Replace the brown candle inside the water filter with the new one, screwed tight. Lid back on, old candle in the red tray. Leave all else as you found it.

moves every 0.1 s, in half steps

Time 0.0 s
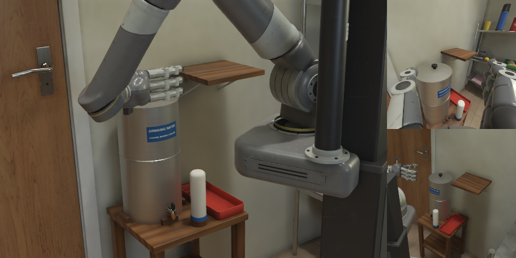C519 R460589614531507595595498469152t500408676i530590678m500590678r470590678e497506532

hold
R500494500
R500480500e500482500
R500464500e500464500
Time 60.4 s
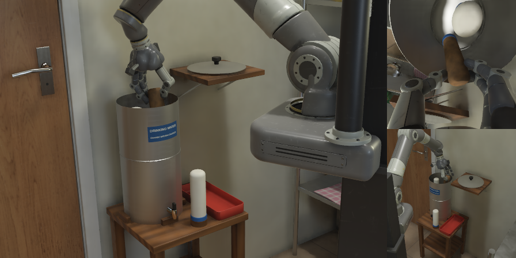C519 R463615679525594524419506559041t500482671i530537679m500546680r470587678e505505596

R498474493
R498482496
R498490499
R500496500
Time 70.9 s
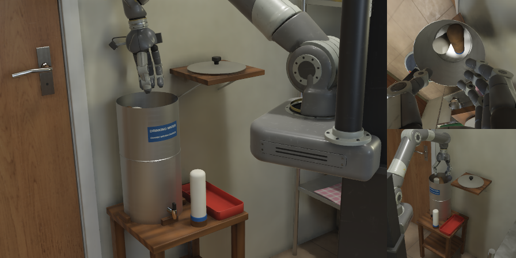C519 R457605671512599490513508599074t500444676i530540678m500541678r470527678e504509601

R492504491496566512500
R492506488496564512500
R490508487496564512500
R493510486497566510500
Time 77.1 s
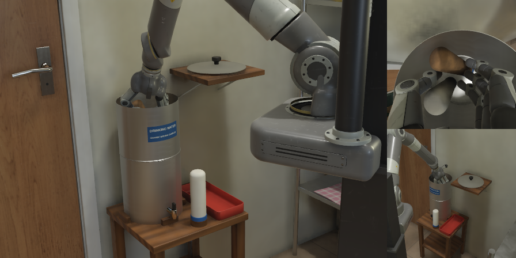C519 R450631674478588541597519513050t500467676i530540678m500541678r470527678e496504579

Rt500511498
Rt500509498
hold
Rt500504499
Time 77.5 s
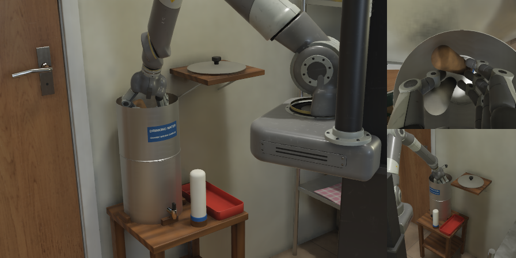C519 R450631674478588541597518513041t500476674i530540678m500541678r470527678e496504579

hold
hold
hold
Rt500495500
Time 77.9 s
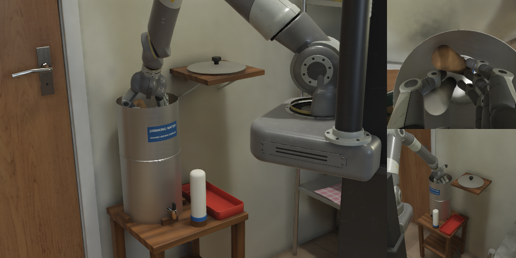C519 R450631674478588541597518513040t500477674i530540678m500541678r470527678e496504579

Rt500486500
hold
Rt500486499
Rt500488499
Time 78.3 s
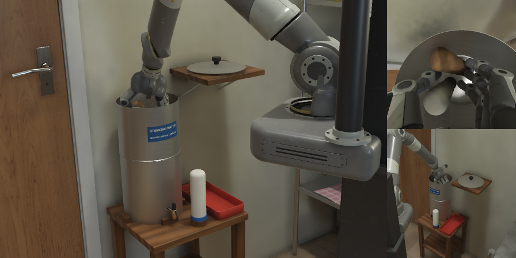C519 R450631674478588541597518513054t500463673i530540678m500541678r470527678e496504579

Rt500499500
Rt500504501
Rt500507501
Rt500510501
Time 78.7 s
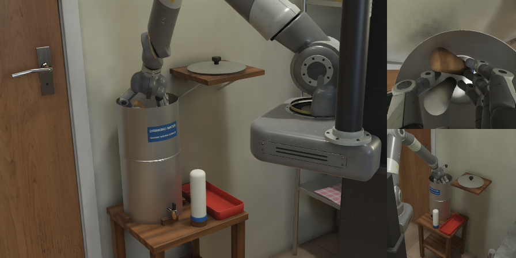C519 R450631674478588541597518513053t500464674i530540678m500541678r470527678e496504579

Rt500512500
Rt500513499
Rt500510499
Rt500504499
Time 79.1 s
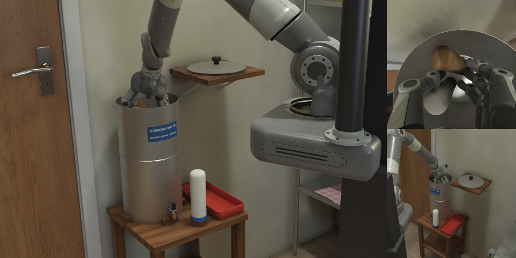C519 R450631674478588541597518513042t500475674i530540678m500541678r470527678e496504579

Rt500495499
Rt500487499
Rt500485500m500504500
Rt500483500
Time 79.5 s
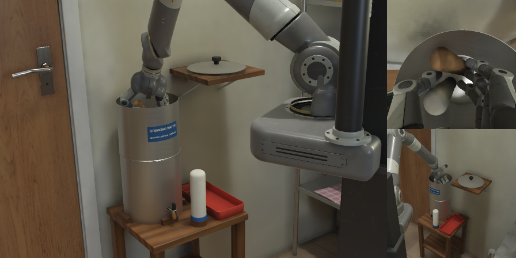C519 R450631674478588541597518513054t500464673i530540678m500542678r470527678e496504579

Rt500491501
Rt500499501
Rt500506501
Rt500512501
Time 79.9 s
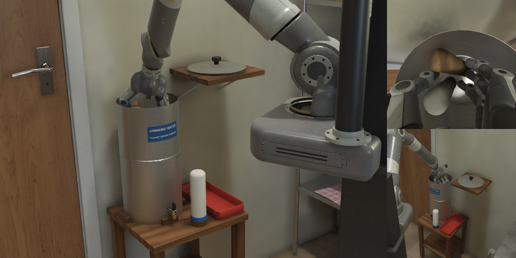C519 R450631674478588541597518513060t500461674i530540678m500544678r470527678e496504579

Rt500515500
Rt500515500
Rt500510499
Rt500501499
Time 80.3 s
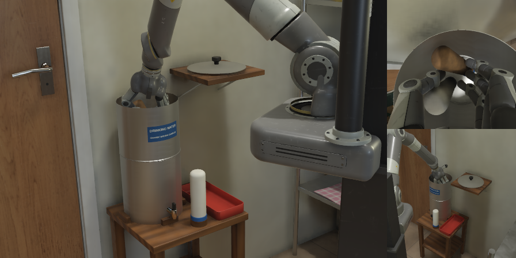C519 R450631674478588541597519513046t500475674i530540678m500544678r470527678e496504579

Rt500490499
Rt500488498
Rt500488498
Rt500487499
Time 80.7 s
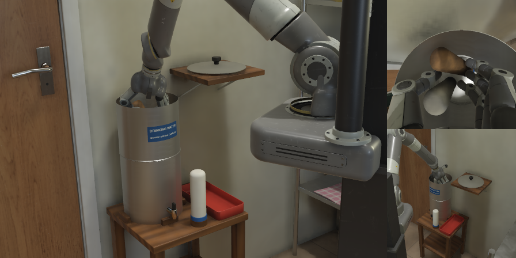C519 R450631674478588541597518513057t500464673i530540678m500544678r470527678e496504579

Rt500496501
Rt500501502
Rt500506502
Rt500510502
